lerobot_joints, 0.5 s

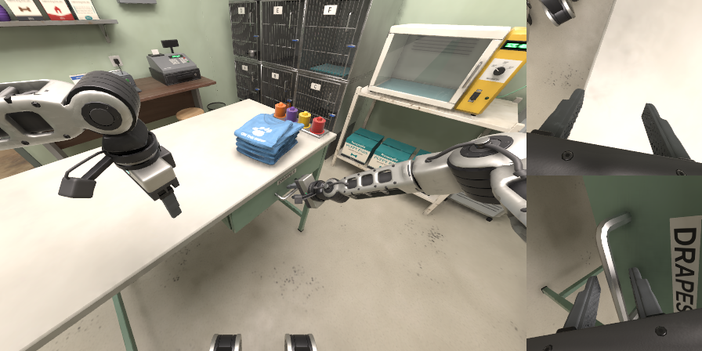R joints 84 27 -135 75 -31 -8 -138, 587 -117 724, 58 46 -67, 49 46 74, 36. L joints 102 56 -94 126 93 -94 32, 359 210 952, 6 8 -99, 61 79 10, 70. Torso joints 365. Base. Head 0 43. Camera 123 0 1243, 73 0 -68, 0 -100 0
{"right_j1.pos": 83.8, "right_j2.pos": 26.9, "right_j3.pos": -135.1, "right_j4.pos": 75.4, "right_j5.pos": -31.0, "right_j6.pos": -8.4, "right_j7.pos": -138.2, "right_grip.pos": 32, "left_j1.pos": 101.6, "left_j2.pos": 56.1, "left_j3.pos": -94.2, "left_j4.pos": 126.4, "left_j5.pos": 93.4, "left_j6.pos": -93.6, "left_j7.pos": 32.2, "left_grip.pos": 64, "t1.pos": 364.9, "forward.pos": 0.0, "left.pos": 0.0, "turn_left.pos": 0.0, "pan.pos": -0.1, "tilt.pos": 42.9}

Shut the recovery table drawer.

{"right_j1.pos": 94.4, "right_j2.pos": 33.8, "right_j3.pos": -142.7, "right_j4.pos": 91.1, "right_j5.pos": -29.0, "right_j6.pos": -13.7, "right_j7.pos": -139.4, "right_grip.pos": 38, "left_j1.pos": 101.5, "left_j2.pos": 56.1, "left_j3.pos": -94.2, "left_j4.pos": 126.4, "left_j5.pos": 93.3, "left_j6.pos": -93.6, "left_j7.pos": 32.2, "left_grip.pos": 64, "t1.pos": 364.8, "forward.pos": 0.1, "left.pos": 0.1, "turn_left.pos": 0.0, "pan.pos": 0.0, "tilt.pos": 42.8}
